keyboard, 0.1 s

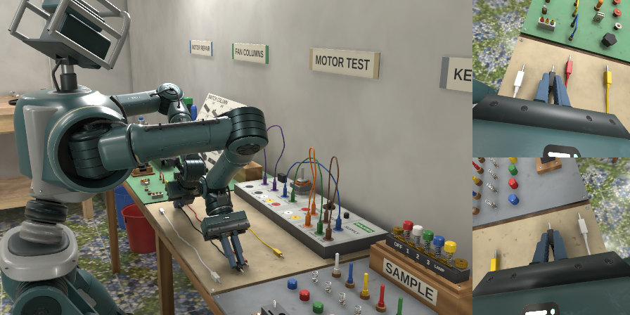R -4 549 1057, 30 71 -64, -91 1 -42, 11. L -190 549 1461, -30 72 63, 90 0 43, 11. Base. Camera 572, 0 26 96, 100 1 0

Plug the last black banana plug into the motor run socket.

R> d3 r15 w4 i4 e1 j1 x11 L> d2 r14 w1 k2 q2 l3 x11
